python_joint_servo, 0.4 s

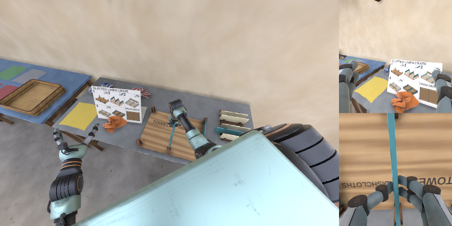R joints 11 0 82 0 -93 -50, 478 -241 147, 0 0 -100, 64 77 0, 1, tips 0 -9 145, 12 9 146, -12 9 146. L joints -25 15 128 1 -15 92, 509 250 434, 99 -11 -5, -11 -98 -17, 126, tips 0 75 145, 12 -74 147, -12 -74 147. Torso joints 931. Base. Head -25 55. Camera 117 -30 903, 52 -24 -82, -42 -91 0
right.servo_j([0.192, 0.008, 1.439, 0.004, -1.631, -0.874])
right.gripper.move(0.001)
right.move_thumb(0.000, -0.009, 0.145)
right.move_index(0.012, 0.009, 0.146)
right.move_middle(-0.012, 0.009, 0.146)
left.servo_j([-0.443, 0.256, 2.242, 0.024, -0.260, 1.610])
left.gripper.move(0.126)
left.move_thumb(0.000, 0.075, 0.145)
left.move_index(0.012, -0.074, 0.147)
left.move_middle(-0.012, -0.074, 0.147)
torso.move(0.931)
base.move(0.000, 0.000, 0.000)
head.move(-0.437, 0.958)

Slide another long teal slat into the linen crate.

right.servo_j([0.192, 0.009, 1.431, 0.005, -1.623, -0.874])
right.gripper.move(0.000)
right.move_thumb(0.000, 0.018, 0.129)
right.move_index(0.012, -0.014, 0.134)
right.move_middle(-0.012, -0.013, 0.135)
head.move(-0.434, 0.958)
